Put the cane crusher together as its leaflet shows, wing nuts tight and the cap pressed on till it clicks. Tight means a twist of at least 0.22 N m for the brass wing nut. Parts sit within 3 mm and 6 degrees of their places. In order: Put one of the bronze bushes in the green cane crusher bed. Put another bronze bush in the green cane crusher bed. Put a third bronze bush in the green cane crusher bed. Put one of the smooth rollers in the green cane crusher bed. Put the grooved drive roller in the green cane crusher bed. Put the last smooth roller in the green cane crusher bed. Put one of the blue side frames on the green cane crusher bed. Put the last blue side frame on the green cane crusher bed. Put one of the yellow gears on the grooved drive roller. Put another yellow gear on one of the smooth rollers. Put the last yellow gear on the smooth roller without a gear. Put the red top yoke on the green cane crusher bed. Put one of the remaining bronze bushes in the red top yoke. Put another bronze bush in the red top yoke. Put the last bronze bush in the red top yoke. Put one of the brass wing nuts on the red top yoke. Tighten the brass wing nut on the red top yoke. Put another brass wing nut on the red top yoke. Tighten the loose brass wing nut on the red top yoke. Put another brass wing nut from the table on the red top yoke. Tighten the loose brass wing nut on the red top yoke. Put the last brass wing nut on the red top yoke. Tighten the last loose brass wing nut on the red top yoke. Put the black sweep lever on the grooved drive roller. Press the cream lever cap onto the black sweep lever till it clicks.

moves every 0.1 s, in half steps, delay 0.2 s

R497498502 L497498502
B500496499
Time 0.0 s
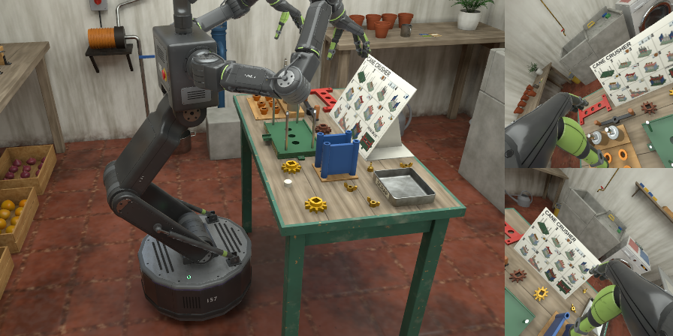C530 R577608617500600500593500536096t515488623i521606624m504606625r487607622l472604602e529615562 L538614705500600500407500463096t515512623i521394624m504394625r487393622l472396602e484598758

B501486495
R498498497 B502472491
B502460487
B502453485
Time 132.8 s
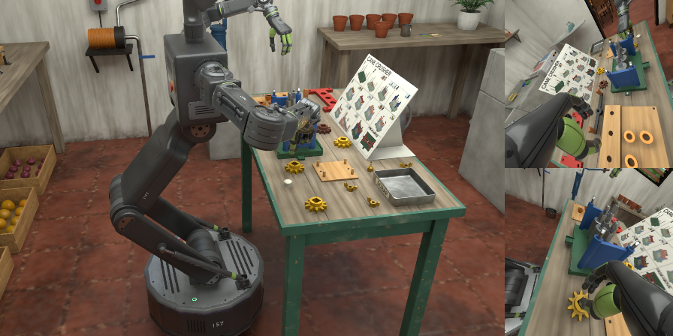C530 R536684596483598504522500597029t515525625i524569625m506569625r490540565l478539558e509622504 L529639738500600500429500571045t515483624i524423625m506423625r490460566l479461560e443610759

Rt500497500
hold
hold
hold
hold
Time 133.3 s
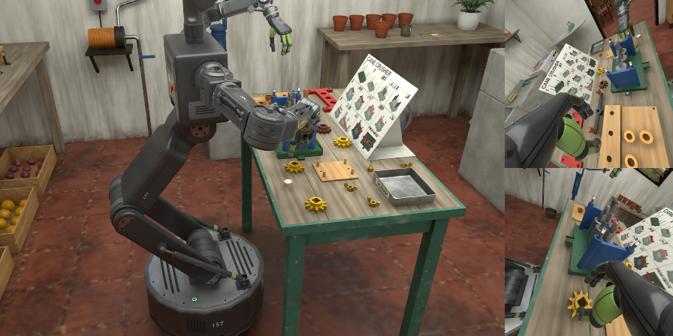C530 R536684596483598504522500597046t515516624i524577625m506577625r490540566l478539560e509622504 L529639738500600500429500571045t515483624i524423625m506423625r490460566l479461560e443610759

hold
R503504498500506500500
R508512497500512500500
R509520496500516500500
R509526496502516499500
R508530497500512500500
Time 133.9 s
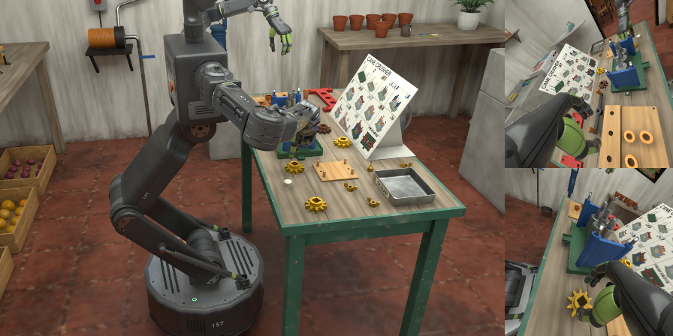C530 R538686596483598505530500596046t515516624i524577625m506577625r490540566l478539560e509623503 L529639738500600500429500571045t515483624i524423625m506423625r490460566l479461560e443610759

R505534496e512500503
R502532499e512500506
R500524500500500497500e509502506
R499514498
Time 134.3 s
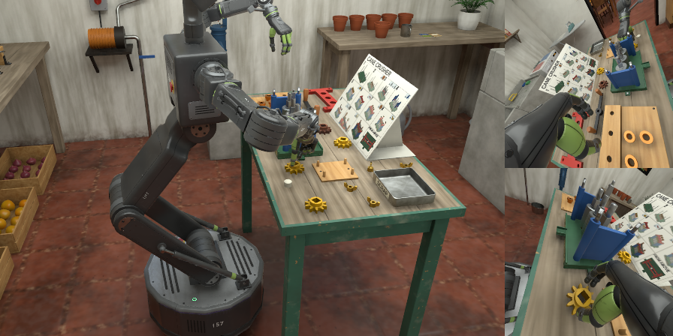C530 R539693595483598506535500594046t515516624i524577625m506577625r490540566l478539560e510623504 L529639738500600500429500571045t515483624i524423625m506423625r490460566l479461560e443610759

hold
hold
Rt500506500i500495500m500495500
hold
Rt500506500i500495500
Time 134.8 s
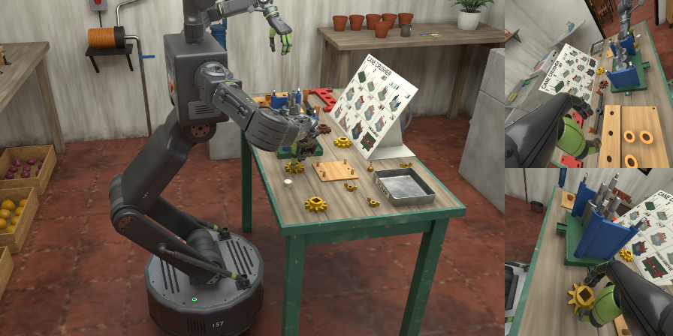C530 R539695595484598506535500594046t515516624i524577625m506577625r490540566l478539560e510623504 L529639738500600500429500571045t515483624i524423625m506423625r490460566l479461560e443610759

Rt500505500i500495500m500495500
Rt500501500i500495500
Rt500499500i500495500m500495500
Rt500504499i500498500m500499500
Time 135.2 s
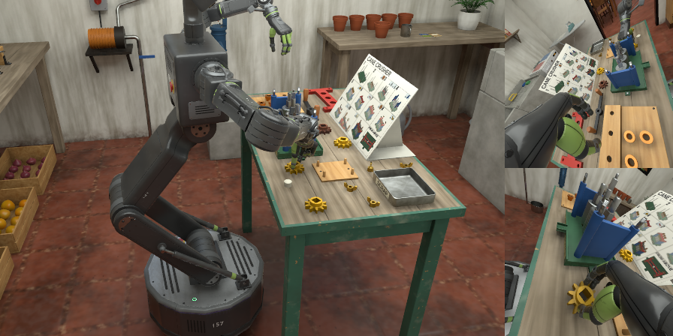C530 R539695595484598506535500594034t515522625i524571625m506571625r490540566l478539560e510623504 L529639738500600500429500571045t515483624i524423625m506423625r490460566l479461560e443610759

Rt501513498i499496499m500497499r500501498l501500498
R499498498t502521495i499493498m500494498r500500497
R500496500t502522494i499491497m500492497l501500497
R500490500t502522494i499489497m500490496r500500497
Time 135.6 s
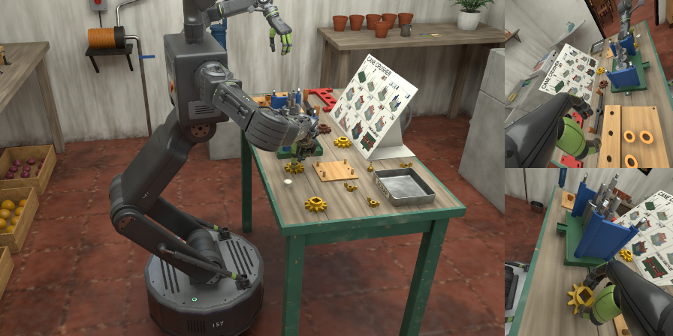C530 R539695595484598506535500594032t515523625i524569626m506569625r490540565l479539559e510623504 L529639738500600500429500571045t515483624i524423625m506423625r490460566l479461560e443610759

R498472501r500500497l501500497
R497456500t501512497i499495499m500492498
R500446500t501512497r500500497l500500498
R499452498i500498500m499495499r500501497l500500498
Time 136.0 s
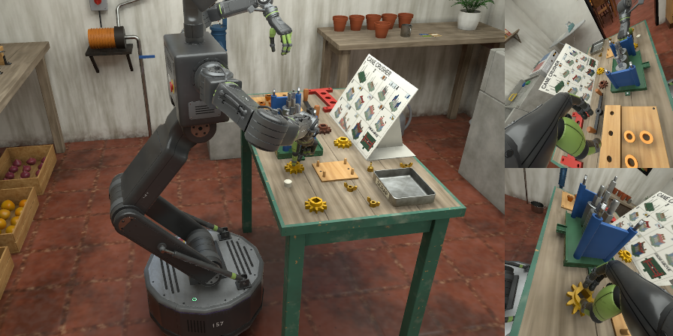C530 R539692595484598506534500594015t516534622i523560623m507568625r490540562l479539556e509622504 L529639738500600500429500571045t515483624i524423625m506423625r490460566l479461560e443610759

R499470498t500505498i500496499m499496499l500500498
Rt499491505i501502503m500500503r500500507l500500506
Rt499491505i501503503m501501503
Rt499493504i501502502m501500502r500500506
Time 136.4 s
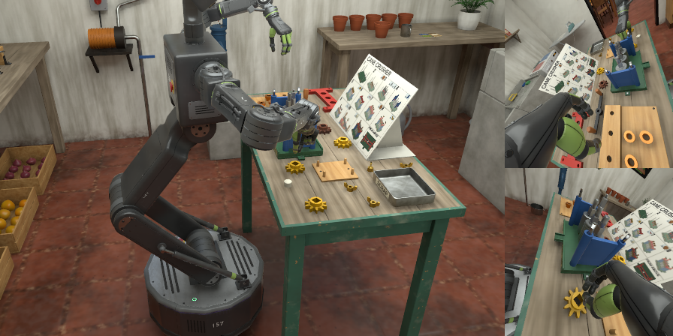C530 R539683595484599506535500594000t516545619i523557623m506558622r490540559l479539553e507622503 L529639738500600500429500571045t515483624i524423625m506423625r490460566l479461560e443610759

Rt499502501i500495500m500496500
Rt500505500i500494500m500495500
Rt500505500i500495500
Rt500501500i500498500m500501500
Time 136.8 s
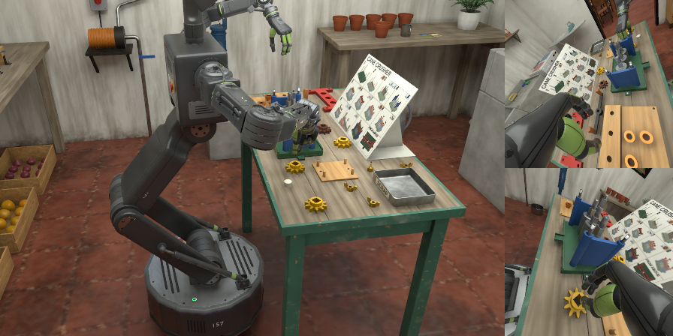C530 R539683595484598506535500594005t515537624i524558625m506557625r490540566l479539560e507622503 L529639738500600500429500571045t515483624i524423625m506423625r490460566l479461560e443610759

Rt500483500i500514500m500516500
Rt500476500i500522500m500521500
Ri500518500m500519500
Ri500511500
